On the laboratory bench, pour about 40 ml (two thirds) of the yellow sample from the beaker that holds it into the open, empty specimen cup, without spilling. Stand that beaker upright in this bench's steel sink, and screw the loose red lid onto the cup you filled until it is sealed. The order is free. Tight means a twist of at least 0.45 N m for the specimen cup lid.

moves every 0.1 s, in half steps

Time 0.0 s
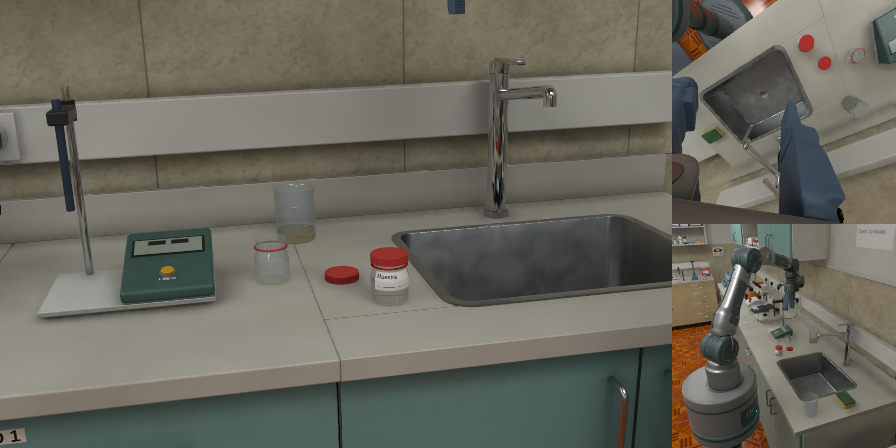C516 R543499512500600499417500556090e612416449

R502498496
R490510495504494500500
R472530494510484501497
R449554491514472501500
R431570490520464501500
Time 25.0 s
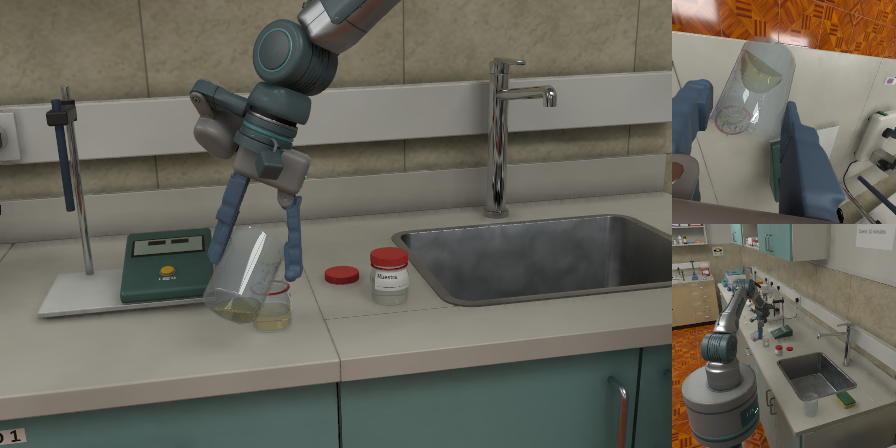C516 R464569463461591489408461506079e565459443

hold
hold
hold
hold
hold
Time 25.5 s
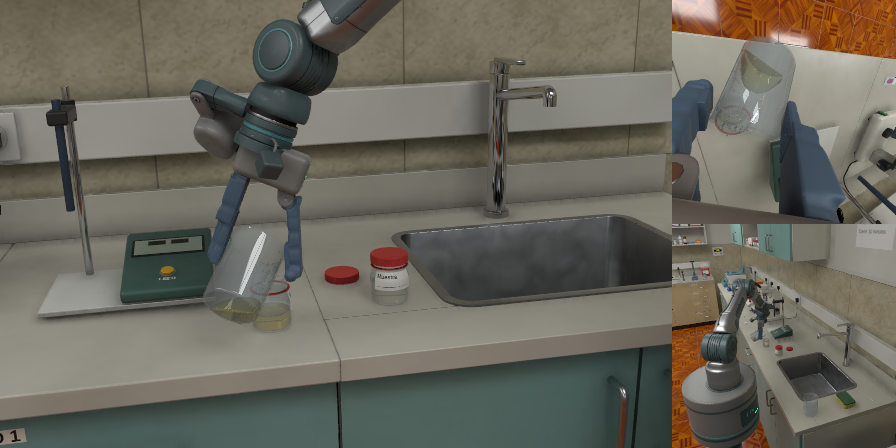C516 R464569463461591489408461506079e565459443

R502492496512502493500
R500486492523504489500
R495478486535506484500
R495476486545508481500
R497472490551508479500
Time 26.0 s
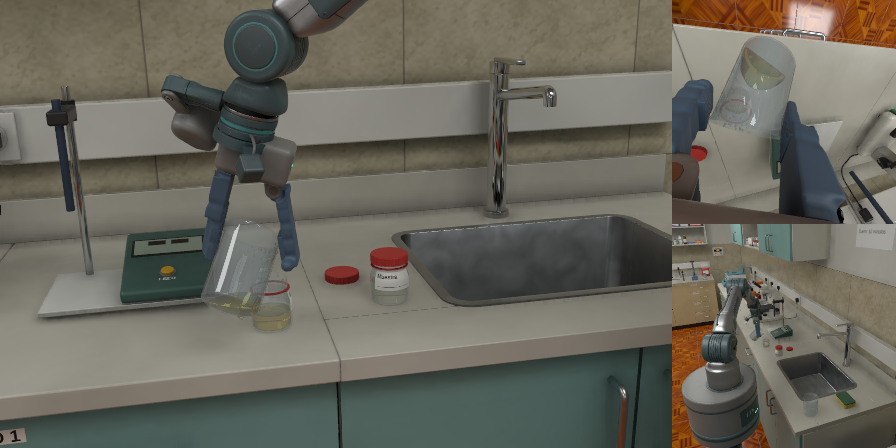C516 R463566461471595513404471501079e563458433

R506470498553510477500
R529466514553512477500
R554464533551514477500
R579468556539512482500
R596476571525512487500
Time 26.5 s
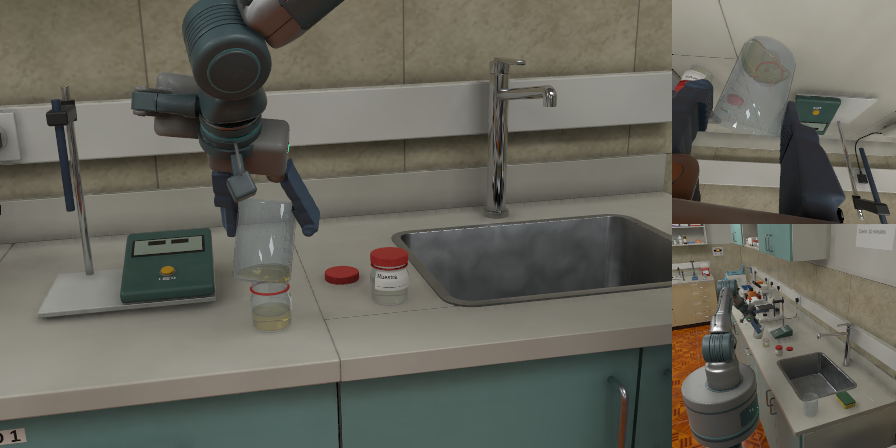C516 R473558467493583556401490502079e561458422

R604482576516510491500
R602486574508510494500
R600490574506510496500
R602494574504510496500
R602498572504508496500
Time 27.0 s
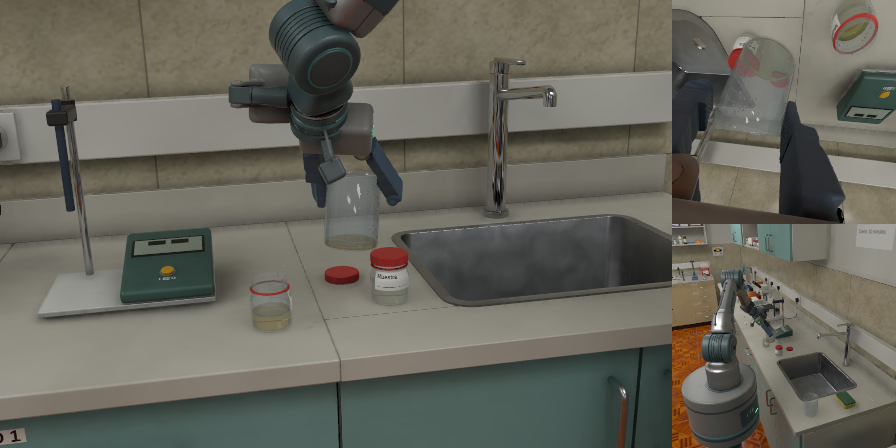C516 R496556485501578563401494508079e570444430

R600502572504508496500
R600506572504508496500
R598510573506508496500
R598512573506510496500
R598516573504510496500
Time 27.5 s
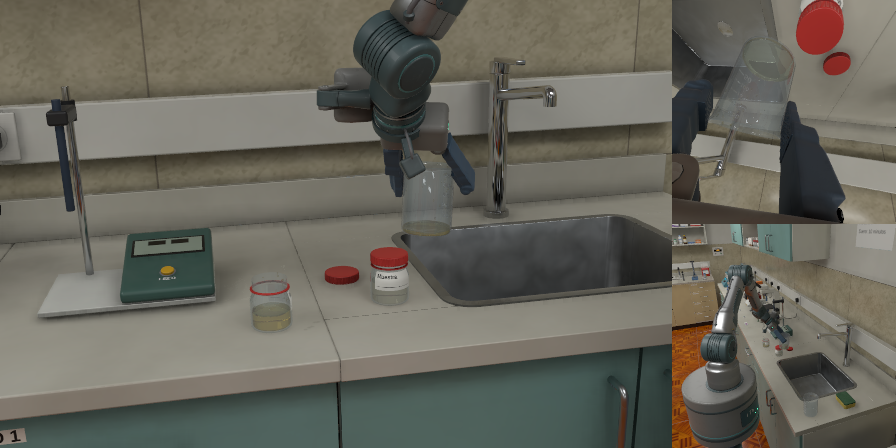C516 R526558508508575566401497516079e578438442

R598520571504508496500
R596524569506508496500
R594526569506508496500
R594528569504508496500
R592532569504508498500
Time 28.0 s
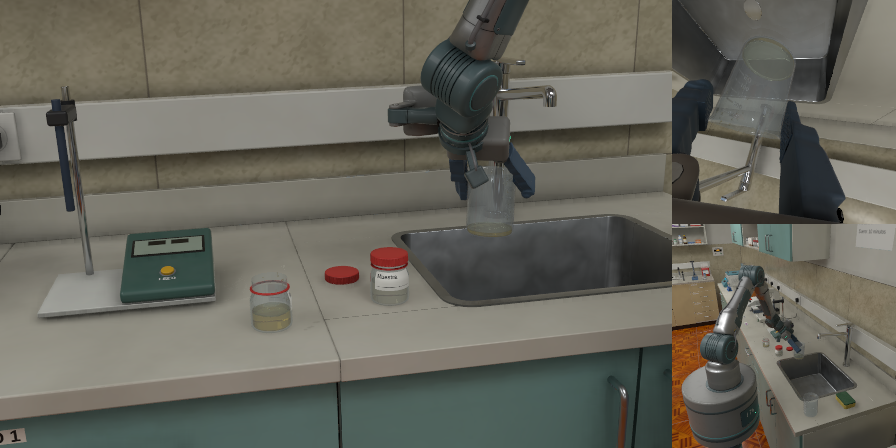C516 R551566528516572568403499523079e585439456

R588538567504506498500
R578554564504506496500
R563572561
R543590554504502498500
R527600547502502500500
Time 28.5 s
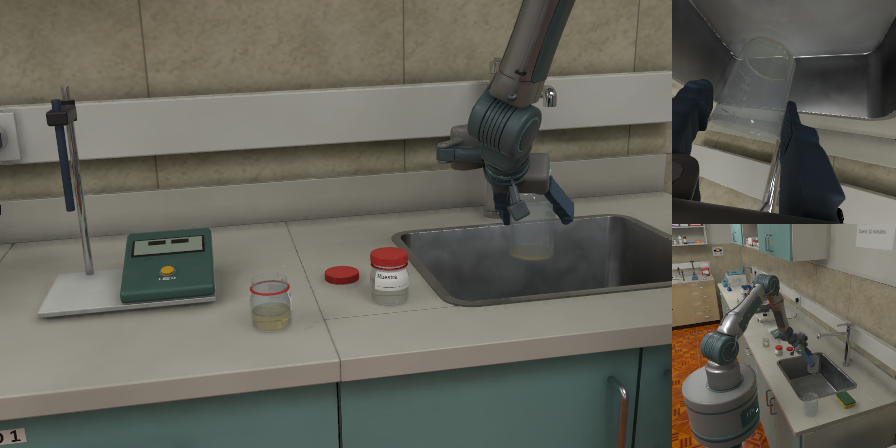C516 R570583547520570569404501528079e587453473

R516606541
R512608539
R510608537
R510602535
R508582528
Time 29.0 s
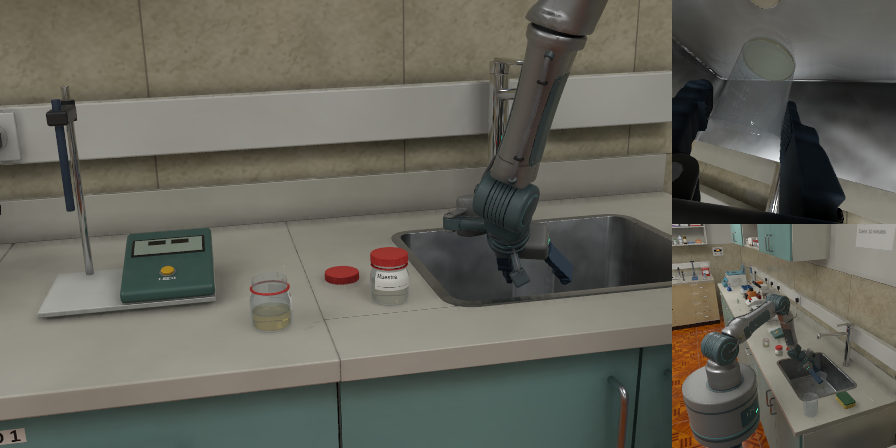C516 R574613558521570569404501529079e586481486

R505558520
R502528508
hold
hold
hold
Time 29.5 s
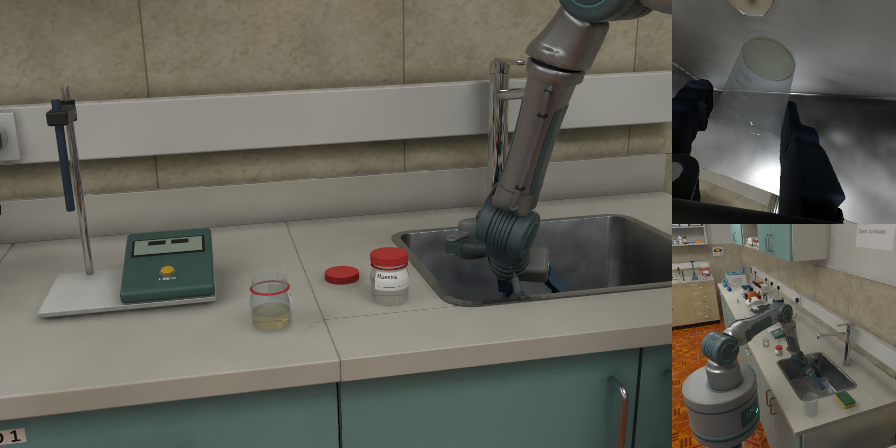C516 R575622561521570569404500528079e587489488

hold
hold
R498496496
hold
hold
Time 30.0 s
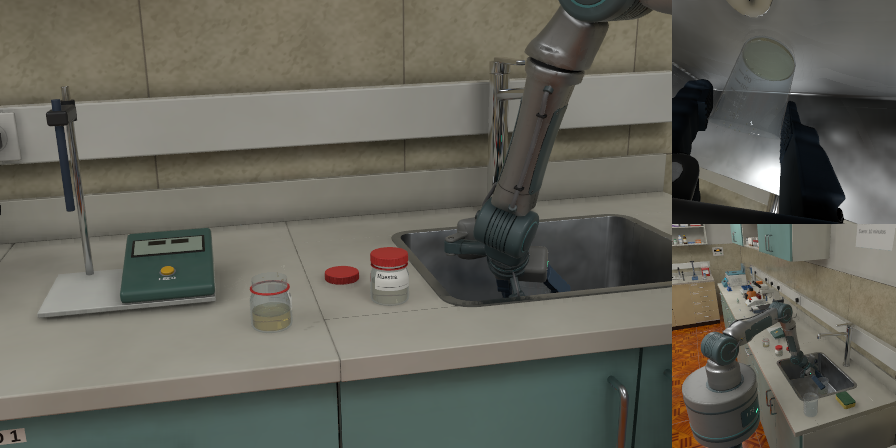C516 R575622561521570569404500528079e586489488

R500498498
hold
hold
hold
hold
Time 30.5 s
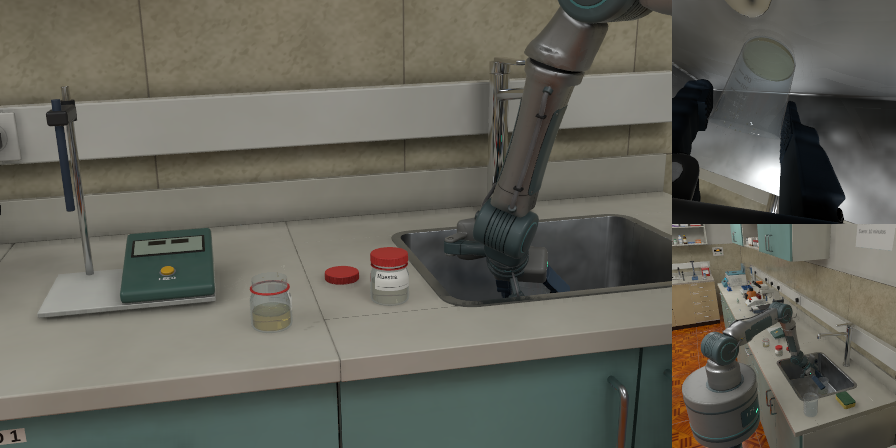C516 R574622561521570569404500528079e586489488

hold
hold
R500498498
R500502498
R502506496
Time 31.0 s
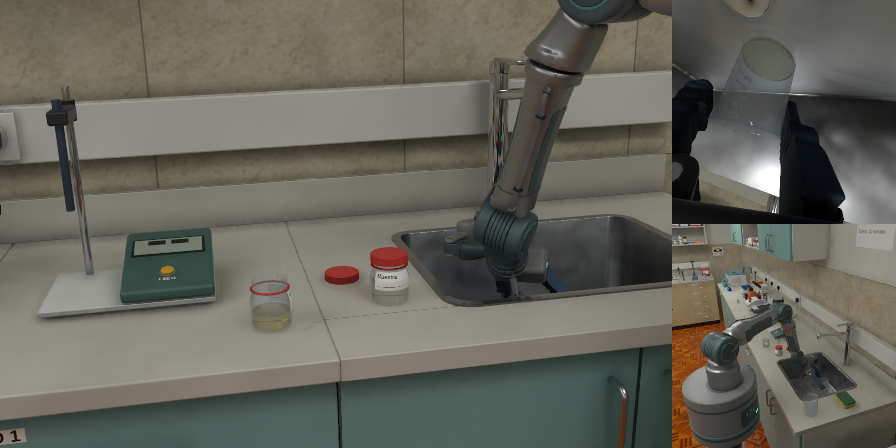C516 R574622561521570569404500528079e586490488

R502508496
R500508498
R500508498
R502496498
R502496498
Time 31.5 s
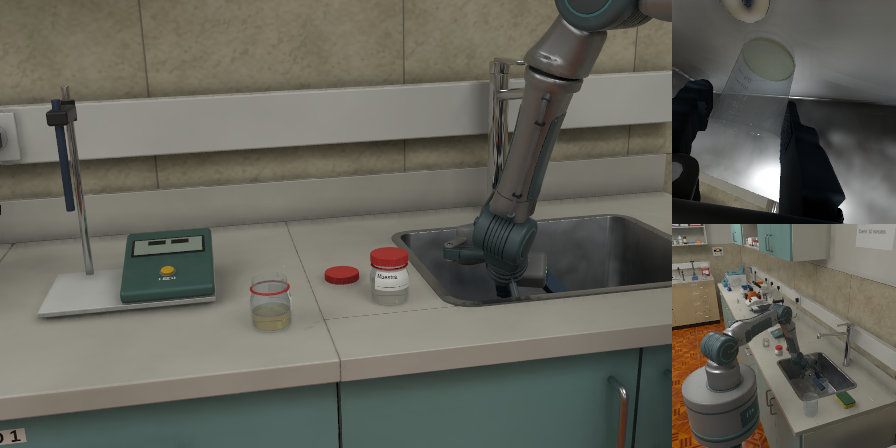C516 R574624561521569569404501528079e586492488

hold
hold
hold
hold
hold
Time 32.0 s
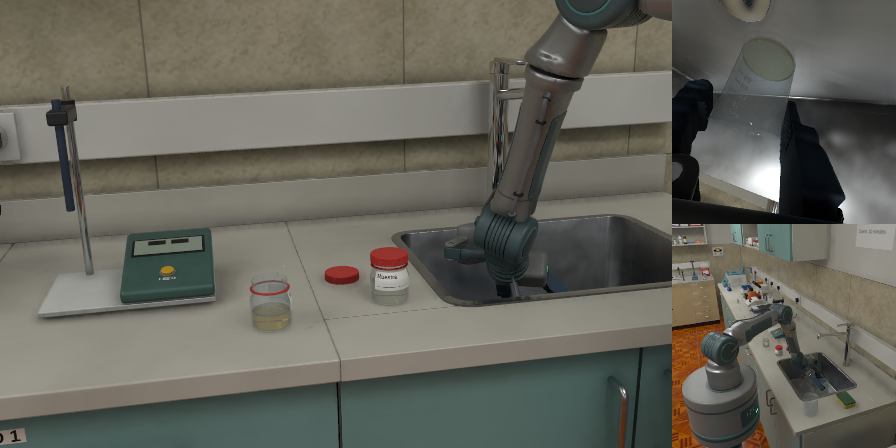C516 R574624561521569569404501528079e586491488

R500496496500500500508
hold
R500496498502500500510
hold
R498498498500500500500
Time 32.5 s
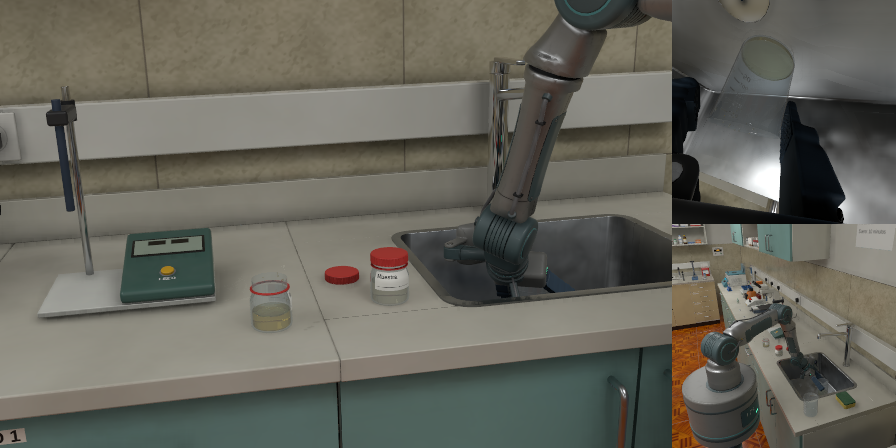C516 R574624561521569569404500528089e586492488

R496496500
R491486488
R488466469
R487436455
R489406451
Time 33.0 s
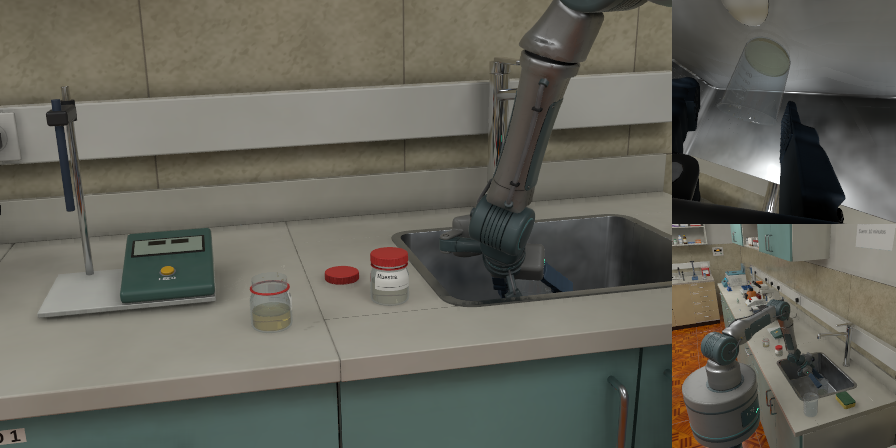C516 R572617556520569569404500528089e584484485

R491388454
R494382460
R492382464
R488382465498498498500
R472390460492488496500
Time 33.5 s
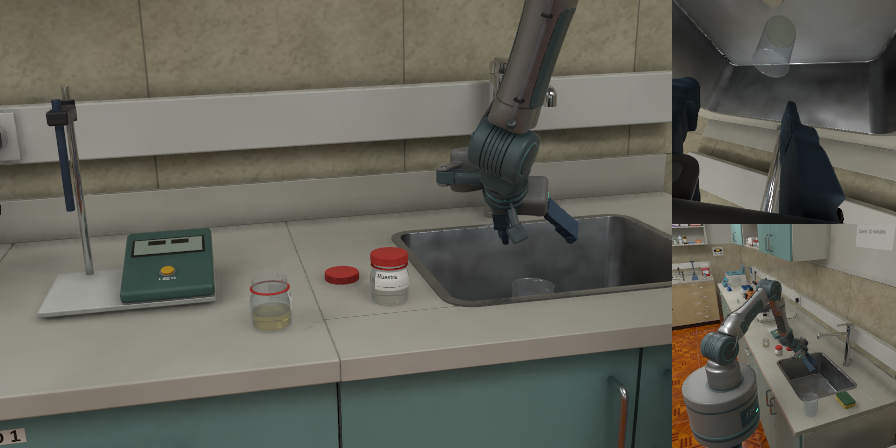C516 R569586545520570569404501527089e586455473

R445406453484478495500
R421436450476468493496
R405470449470458494500
R401494453470456494494
R406504459472458494500
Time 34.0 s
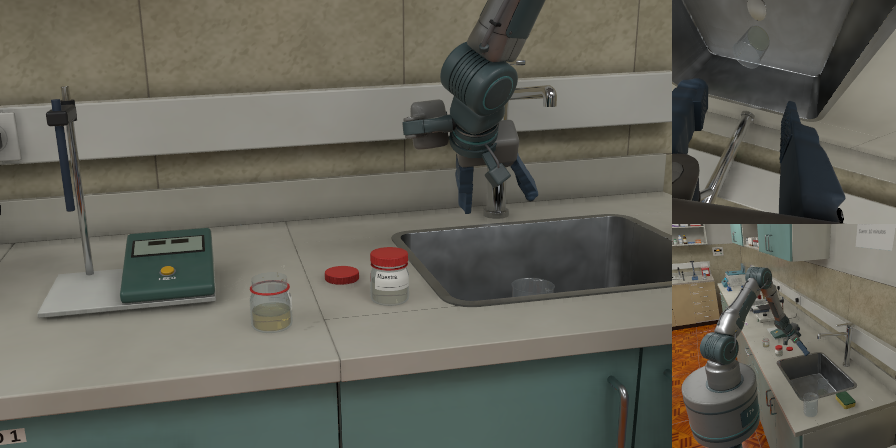C516 R548573533505583556401509495083e588441462

R414508463472460494500
R420506464474462493500
R422506464474464495496
R422506464474464495500
R418506463472460496500
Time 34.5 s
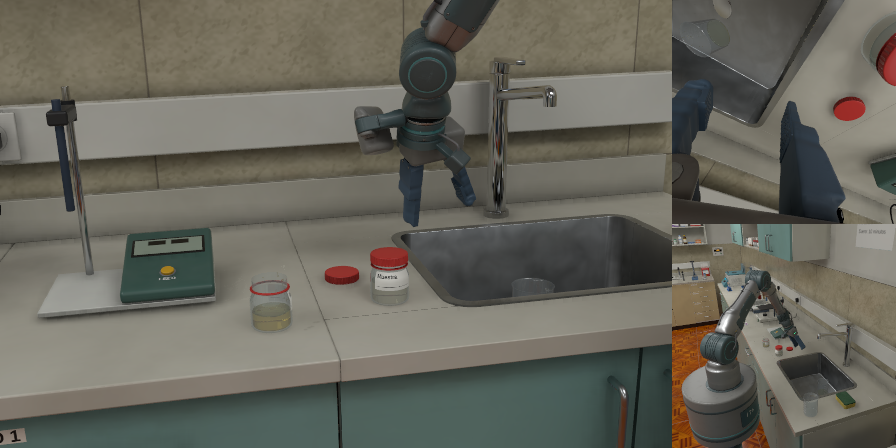C516 R526575523495594534409510459079e583446462

R409508457470456494500
R403510455468454494495
R401510453468454494500
R415506457470458494500
R436504466476468495500
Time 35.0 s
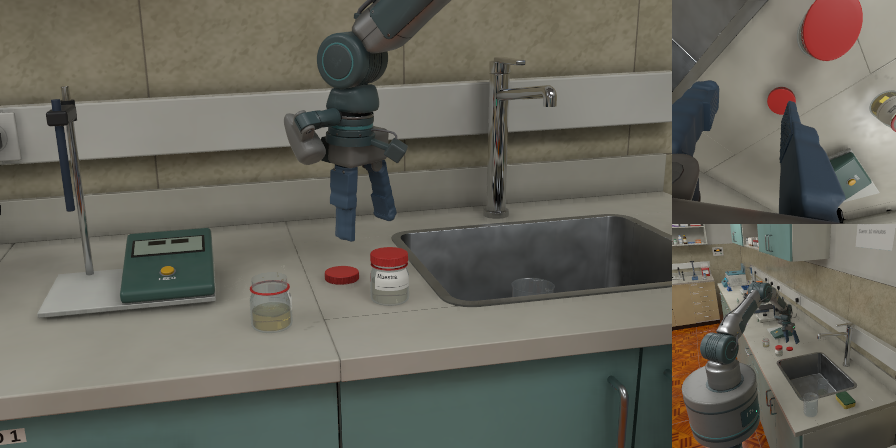C516 R500578511495600503434499425074e573465464

R463502478486480499500
R485500489494492500500
hold
hold
hold
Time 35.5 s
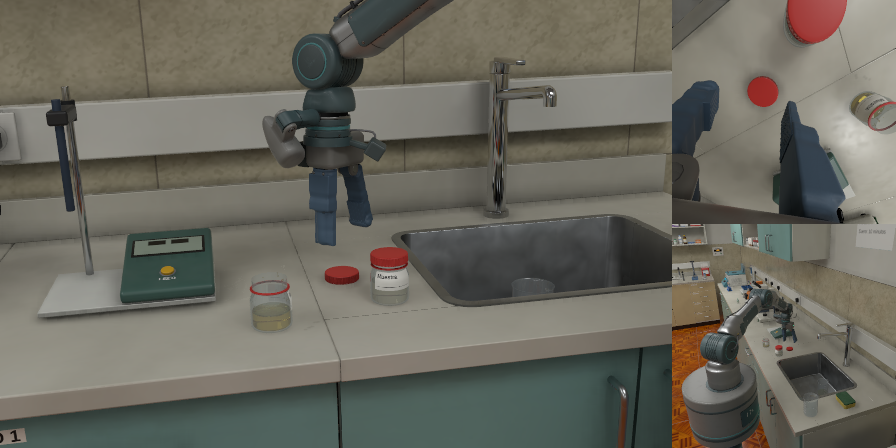C516 R495578508496600495441494419074e570473465

hold
hold
R504498500
hold
hold
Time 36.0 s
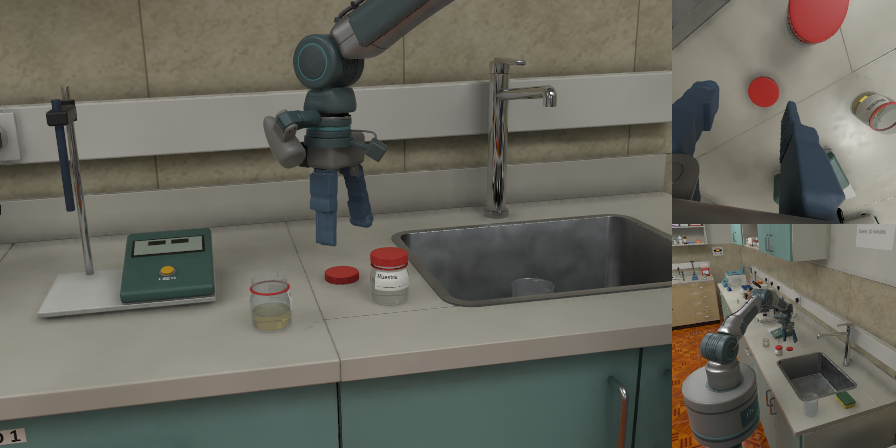C516 R495578508496600495441494419074e571473465

hold
hold
R502518500
R504540502500498500495
R504558502
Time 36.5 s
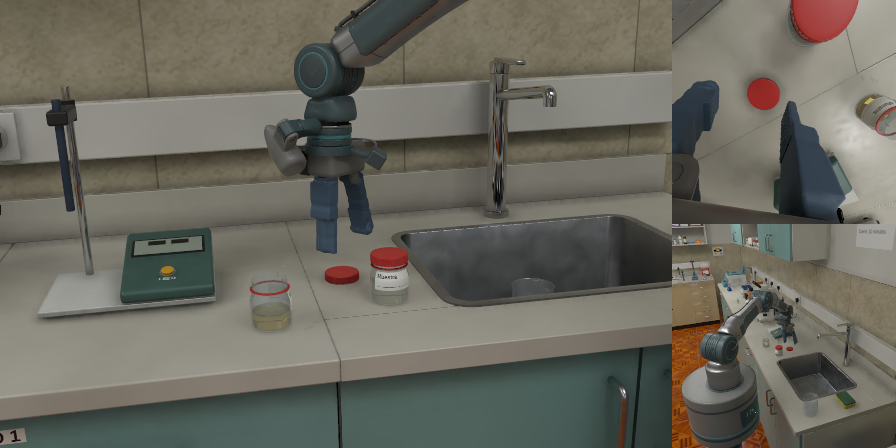C516 R495583509496600495441494419074e570476465

R502562500500500500491
R502552500
R504534500500500500491
R504514500
R506504502500500502481
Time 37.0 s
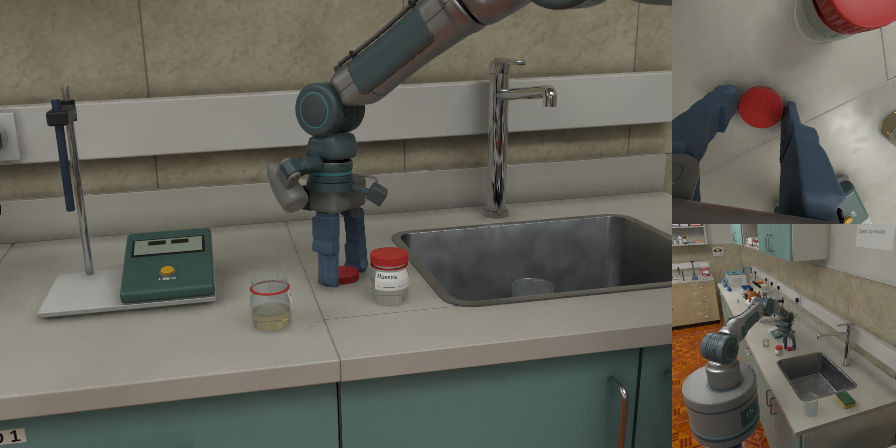C516 R496595509497600495442494419056e568485467

hold
R506502502
hold
hold
hold
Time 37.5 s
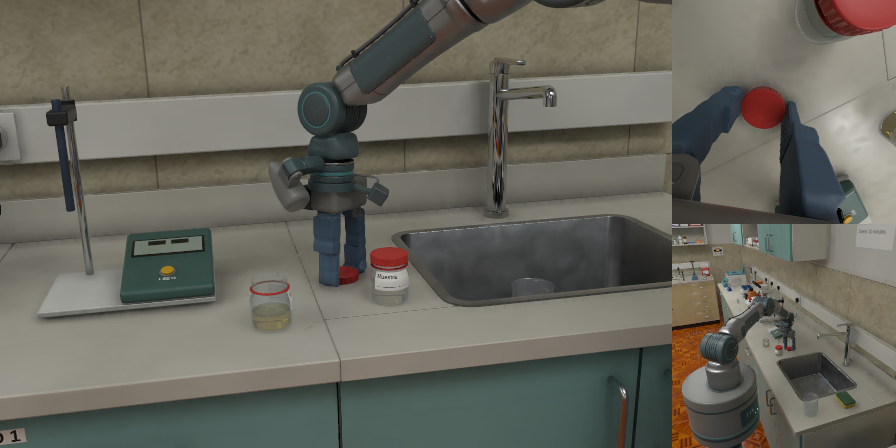C516 R496595510496600495442494419050e569485467

hold
R504480500500478500500
R502456498500454500500
R502430494500434500500
R501422490500420500500
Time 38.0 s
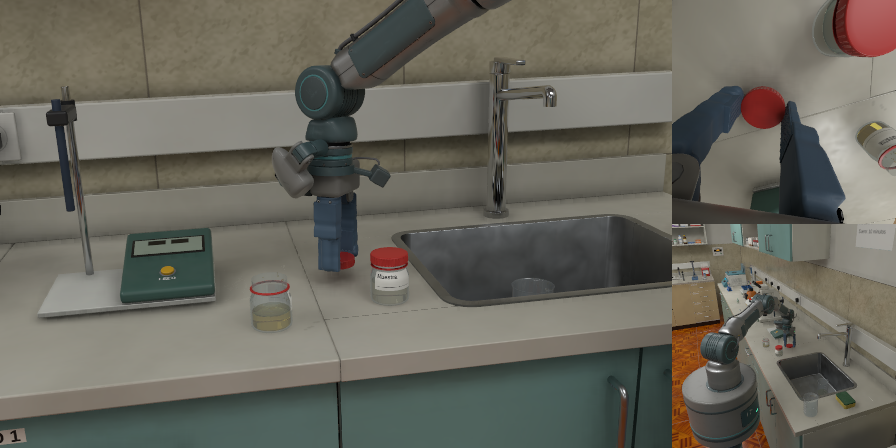C516 R496589510497600494462493408050e569480466

R497430482500412498500
R492446470500410498500
R486460457500410498500
R483472449500410500500
R481480445500410500500
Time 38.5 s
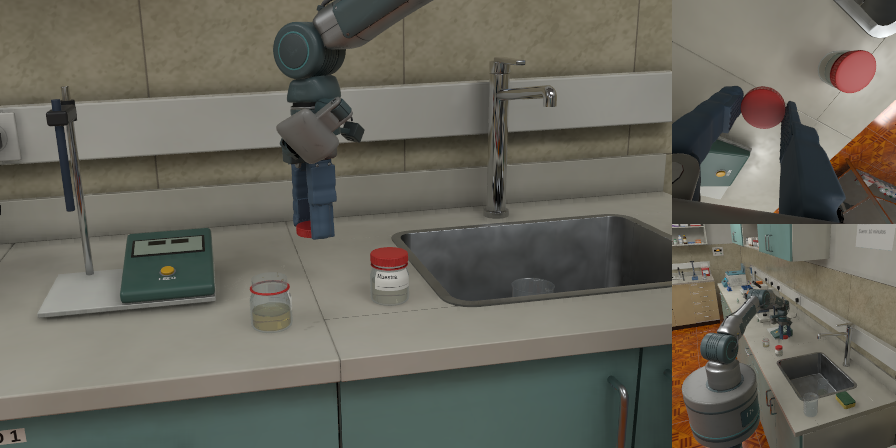C516 R493574501503600494551494414050e568473461

R481482443500410500500
R483486443500410498500
R483490447500412500500
R483492449500412500500
R483494451500410500500
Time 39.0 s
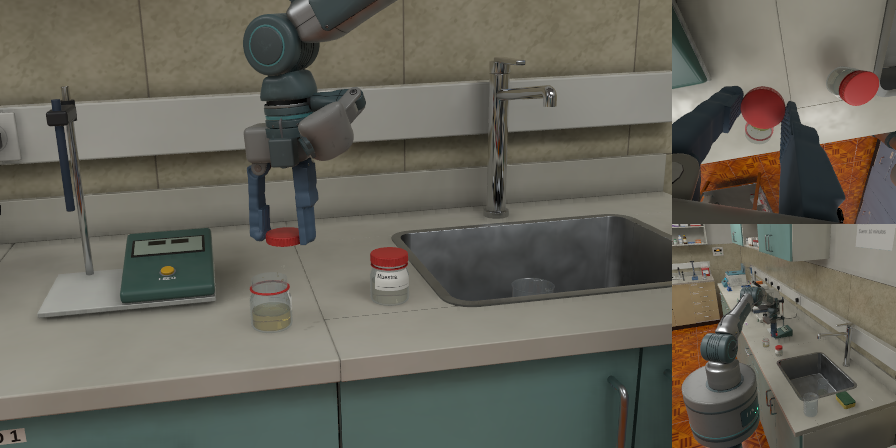C516 R487571486506600498598494482050e564470451

R483498455500410500500
R486500457500416500500
R490500467500432500500
R493500478500452502500
R499500490500476502500
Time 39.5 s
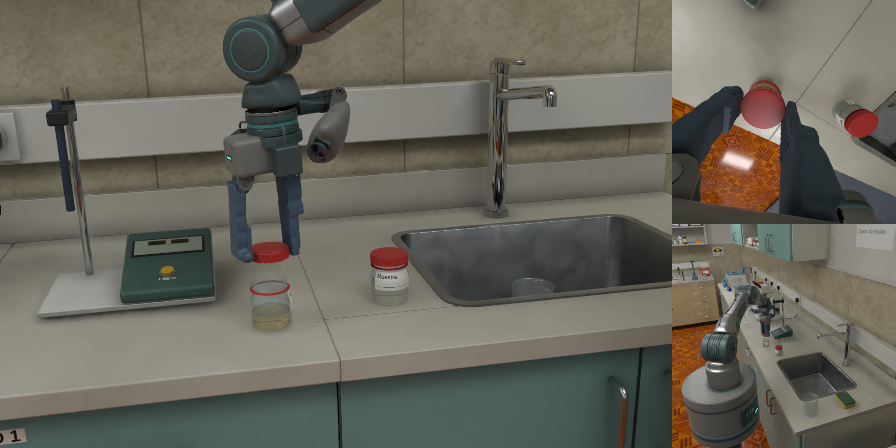C516 R483571476505600503587494549050e562468445

R502498496500492500500
hold
hold
hold
hold
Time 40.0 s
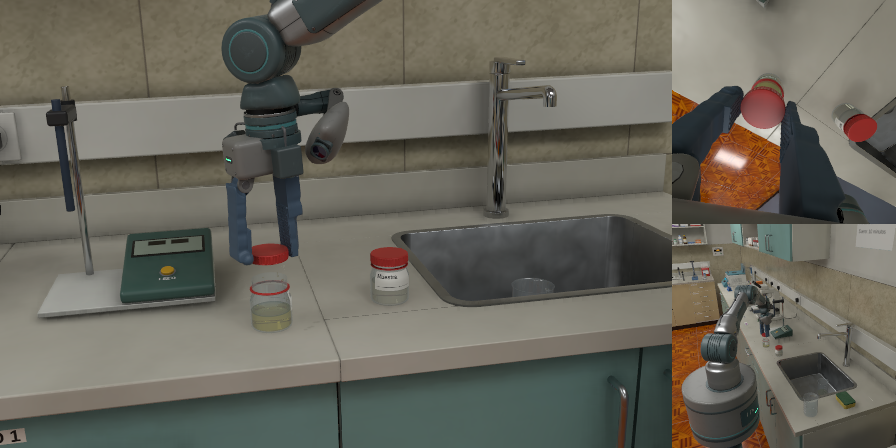C516 R483571476505600503585494552050e562468444

R506496500
hold
hold
hold
R502516502
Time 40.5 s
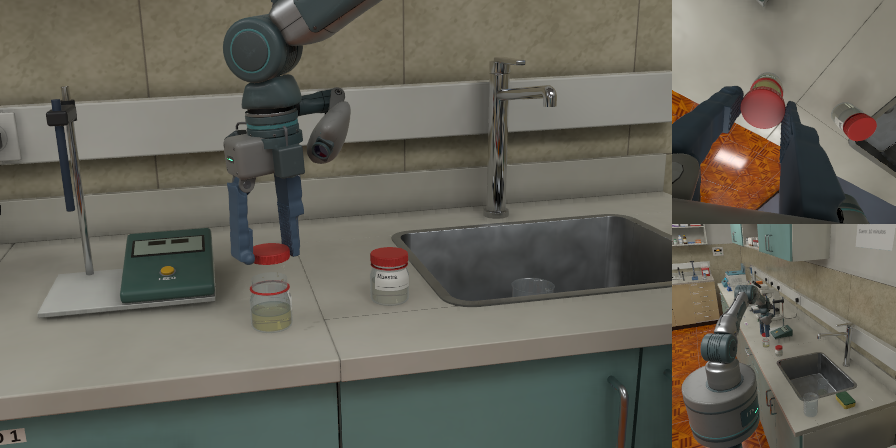C516 R483571476505600503585494552050e562468444

R500532502
R500532502
R500520500500500502500
R504516498
R504514500
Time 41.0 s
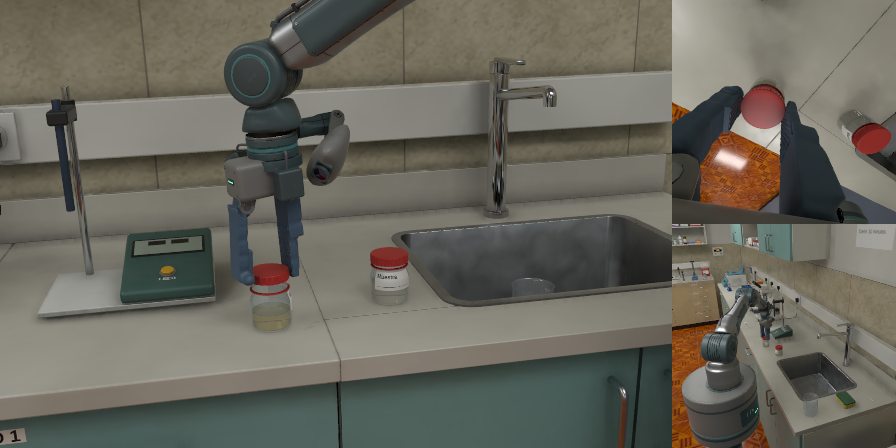C516 R483579476505600503585494552050e561472445

R502508500
hold
hold
R506504496500524500500
R507508490500552500500
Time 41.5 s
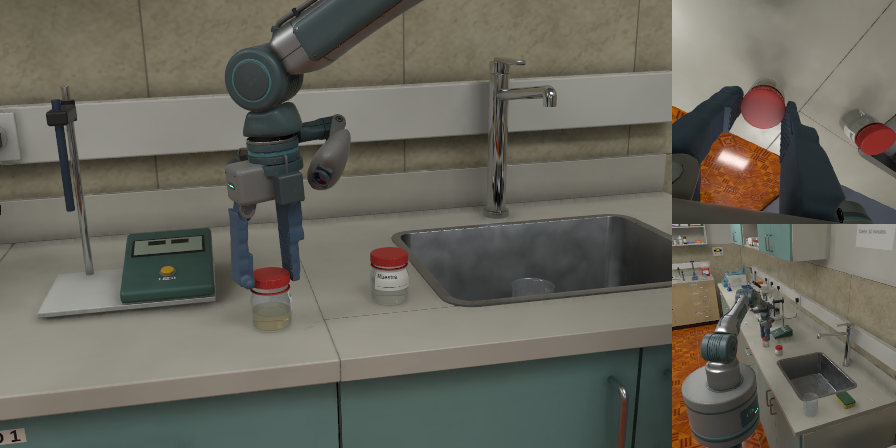C516 R483580476505600502589494546050e560474445

R507512484500574498500
R507514478500590498500
R503516476500598500500
R501516476500598498500
R497516478498598498500
